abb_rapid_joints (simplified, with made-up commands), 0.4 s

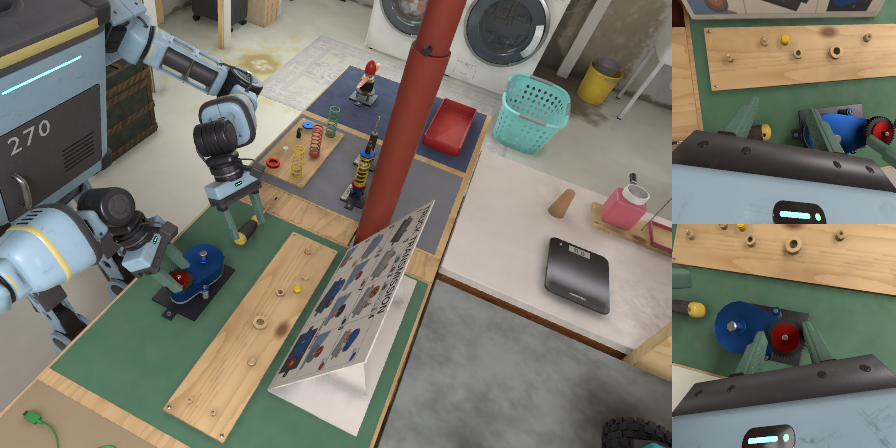R joints 88 36 -95 124 -137 74 72, 433 -74 94, 48 20 -85, 39 -92 0, 50. L joints 70 33 -66 115 -138 86 53, 490 101 116, 48 -16 -86, -31 -95 0, 68. Torso joints 498. Base. Camera 841 -521 884, -17 68 -71, 91 39 16
T_ROB_R: MoveAbsJ [87.6,35.7,-94.6,123.6,-137.3,74.1,71.8], v10, fine, tool0;
T_ROB_R: g_MoveTo 50.3;
T_ROB_L: MoveAbsJ [69.8,33.5,-66.4,115.0,-137.7,86.0,52.8], v10, fine, tool0;
T_ROB_L: g_MoveTo 67.5;
Set_torso [497.8];
Set_base [0.0,0.0,0.0];

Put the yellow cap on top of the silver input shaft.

T_ROB_R: MoveAbsJ [88.8,35.9,-94.5,124.1,-136.1,74.3,71.8], v30, fine, tool0;
T_ROB_L: MoveAbsJ [70.2,32.5,-66.5,112.6,-137.6,85.1,51.7], v30, fine, tool0;
T_ROB_L: g_MoveTo 34.8;
Set_base [0.1,-0.2,0.0];
